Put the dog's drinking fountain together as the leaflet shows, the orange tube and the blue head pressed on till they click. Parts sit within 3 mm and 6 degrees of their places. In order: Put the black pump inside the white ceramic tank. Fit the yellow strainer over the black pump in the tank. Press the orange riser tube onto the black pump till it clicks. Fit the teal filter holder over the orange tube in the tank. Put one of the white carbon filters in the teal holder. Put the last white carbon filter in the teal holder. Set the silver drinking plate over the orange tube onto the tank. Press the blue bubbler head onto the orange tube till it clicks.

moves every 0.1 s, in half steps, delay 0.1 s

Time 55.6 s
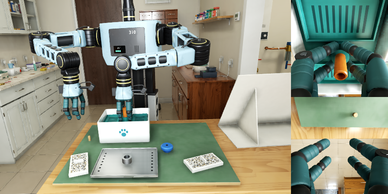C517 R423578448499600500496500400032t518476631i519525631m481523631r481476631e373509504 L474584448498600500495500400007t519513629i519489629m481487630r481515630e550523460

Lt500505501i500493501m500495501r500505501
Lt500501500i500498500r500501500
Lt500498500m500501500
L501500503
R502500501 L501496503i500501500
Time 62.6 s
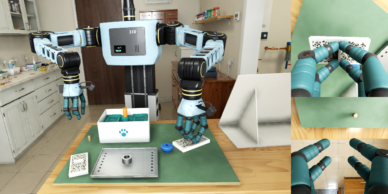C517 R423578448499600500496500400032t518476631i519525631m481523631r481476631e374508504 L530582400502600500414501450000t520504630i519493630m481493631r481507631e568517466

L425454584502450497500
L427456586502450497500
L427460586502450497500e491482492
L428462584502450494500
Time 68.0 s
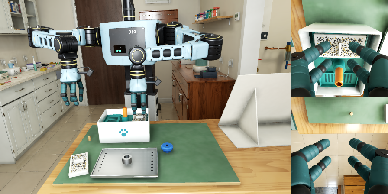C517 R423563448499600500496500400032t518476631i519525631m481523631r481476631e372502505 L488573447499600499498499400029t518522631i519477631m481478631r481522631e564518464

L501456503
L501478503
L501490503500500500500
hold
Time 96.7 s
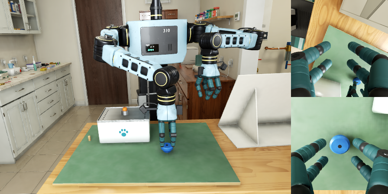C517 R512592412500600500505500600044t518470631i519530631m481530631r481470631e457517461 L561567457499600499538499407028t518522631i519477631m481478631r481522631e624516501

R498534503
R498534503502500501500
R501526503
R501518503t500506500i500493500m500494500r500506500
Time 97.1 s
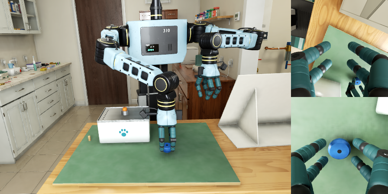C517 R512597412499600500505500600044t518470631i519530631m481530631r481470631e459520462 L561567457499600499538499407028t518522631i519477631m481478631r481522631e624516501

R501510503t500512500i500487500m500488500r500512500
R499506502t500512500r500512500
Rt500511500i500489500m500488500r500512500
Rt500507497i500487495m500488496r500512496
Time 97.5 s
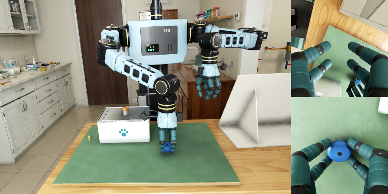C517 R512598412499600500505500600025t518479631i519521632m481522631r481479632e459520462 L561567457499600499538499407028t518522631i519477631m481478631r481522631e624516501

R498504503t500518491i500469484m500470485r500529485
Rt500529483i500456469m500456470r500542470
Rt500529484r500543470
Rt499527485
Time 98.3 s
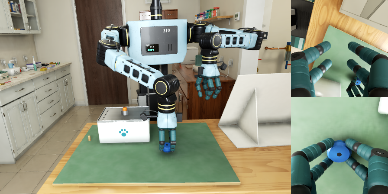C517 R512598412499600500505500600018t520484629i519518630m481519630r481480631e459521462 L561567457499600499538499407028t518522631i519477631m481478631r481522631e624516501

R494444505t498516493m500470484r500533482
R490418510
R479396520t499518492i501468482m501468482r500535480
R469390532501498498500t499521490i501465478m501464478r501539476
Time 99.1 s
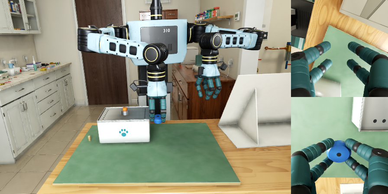C517 R504571420501600499504501600017t520484628i519517630m481518630r481481630e442507462 L561567457499600499538499407028t518522631i519477631m481478631r481522631e624516501

R408458585
R405472590
R402480590506500499500
R405484590
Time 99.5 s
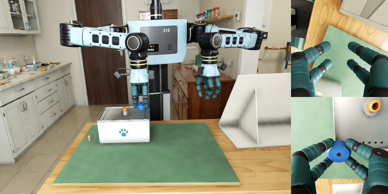C517 R489564433501600499504501600016t520484628i519517630m481518630r481481630e423502469 L561567457499600499538499407028t518522631i519477631m481478631r481522631e624516501

R416496580
R430508566
R454520546
R474526528
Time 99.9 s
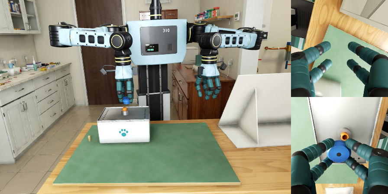C517 R475563446502600501504499600016t520484628i519517630m481518630r481481630e406502482 L561567457499600499538499407028t518522631i519477631m481478631r481522631e624516501

R488522514t498521490i501462475m501463475r501540473
Rt498515494i501469483m501470483r501534481
Rt498514495i501470484m501471484r501532482
Ri501470484m501471484r501533482
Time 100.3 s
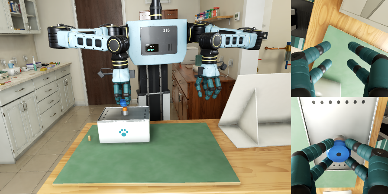C517 R473566448502600502504498600017t519484629i519517630m481518630r481480630e405503483 L561567457499600499538499407028t518522631i519477631m481478631r481522631e624516501

Rt499515494i502471484m502471485r501534481
Ri502471484m502472485r502534481
R501506503498500499500i502471485m502472485r502534481
R501512503496500499500i502471484m502472485r502534481
R502516504i502471484m502472485r502534481
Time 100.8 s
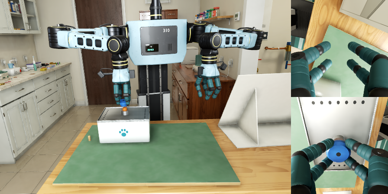C517 R473566448502600501504499600017t519484629i519517630m481517629r481480630e405504483 L561567457499600499538499407028t518522631i519477631m481478631r481522631e624516501

R501518503i502471484m502472485r502534481
R501518503i502471484m502472485r502534480
R501518503i502471484m502472485r502535480
R501518503i502471484m502472485r502535480
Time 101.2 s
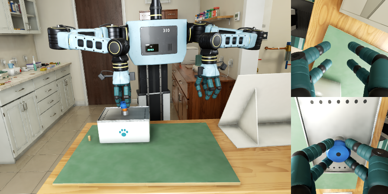C517 R473569448502600500504500600016t519484629i519517630m481517629r481480630e405504483 L561567457499600499538499407028t518522631i519477631m481478631r481522631e624515501

R501518503t499516493i502468482m502470483r502536478
R499522502t499519491i502465478m502466479r502540474
R497524501t499522489i502461474m502462475r502543470
R497520501500500500500t498523488i502460472m502461473r502543470
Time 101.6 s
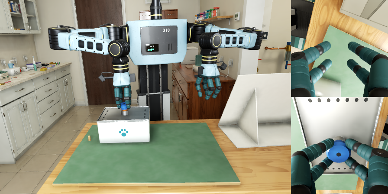C517 R473570448502600499504501600017t519484629i519517630m481517629r481480630e405505483 L561567457499600499538499407028t518522631i519477631m481478631r481522631e624515501

R499510502i502460472m502461473r502543470
R499500502i502460472m502461473r502543470
R499494502i502460472m502461473r502543469
Ri502460472m502461473r502543469
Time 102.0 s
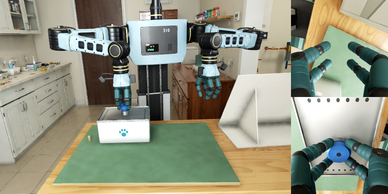C517 R473571448502600499504501600017t520484629i519517630m481517629r481481630e405505483 L561567457499600499538499407028t518522631i519477631m481478631r481522631e624516501

R499498502i502460472m502461473r502543469
R501502503t499513495i501477489m501478489r501525488
Rt500501500i500501500m500499500r500499500
Rt500498500i500502500m500502500r500498500
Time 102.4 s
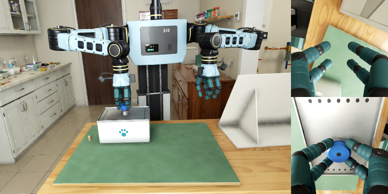C517 R473571448502600499504500600018t520483629i519518630m481518629r481480630e405505483 L561567457499600499538499407028t518522631i519477631m481478631r481522631e624515501

Rt499496500i500504500m500503500r500496500
Rt499491500i500509500m500508500r500492500
Rt499489501i500511500m500510500r500491500
Rt499490502i500510501m500510501r500492501
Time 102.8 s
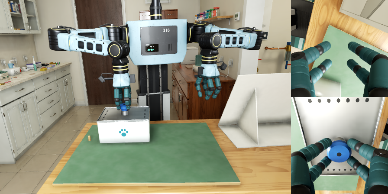C517 R473571448502600499504500600028t520478629i519522630m481523630r481476630e405505483 L561567457499600499538499407028t518522631i519477631m481478631r481522631e624515501

Rt499496501i500504501m500505501r500497501
Rm500501501
Rr500501500
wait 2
R501488503
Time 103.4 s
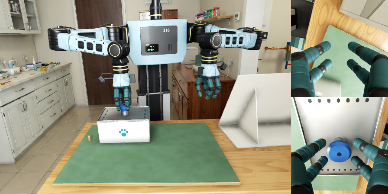C517 R473571448502600499504500600044t519470631i519530631m481530631r481470631e405505483 L561567457499600499538499407028t518522631i519477631m481478631r481522631e624516501

R499474502
R492452494
R481440485e494474508
R461436468e490470515
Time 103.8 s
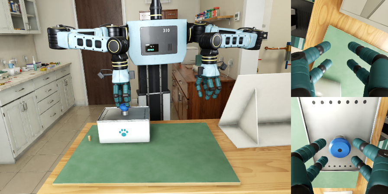C517 R472566447502600499504501600044t518470631i519530631m481530631r481470631e405504484 L561567457499600499538499407028t518522631i519477631m481478631r481522631e624516501

R442442453501500503500e490476515
R429454441
R424464438
R434476448501500503500
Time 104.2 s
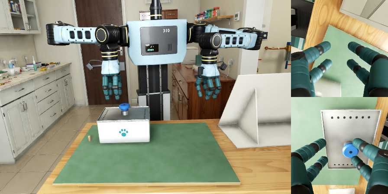C517 R461555438501600500504500600044t518470631i519530631m481530631r481470631e402500487 L561567457499600499538499407028t518522631i519477631m481478631r481522631e624516501

R451484462
R473492479
hold
hold
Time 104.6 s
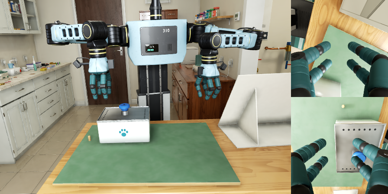C517 R455553433500600500504500600044t518470631i519530631m481530631r481470631e402500488 L561567457499600499538499407028t518522631i519477631m481478631r481522631e624516501

hold
hold
hold
hold
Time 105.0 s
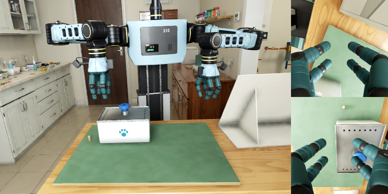C517 R455553433500600500504500600044t518470631i519530631m481530631r481470631e402500488 L561567457499600499538499407028t518522631i519477631m481478631r481522631e624516501

hold
hold
hold
hold
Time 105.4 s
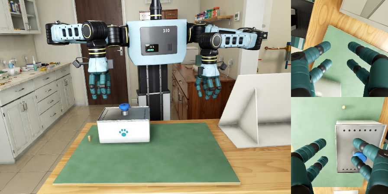C517 R455553433500600500504500600044t518470631i519530631m481530631r481470631e402500488 L561567457499600499538499407028t518522631i519477631m481478631r481522631e624516501

done
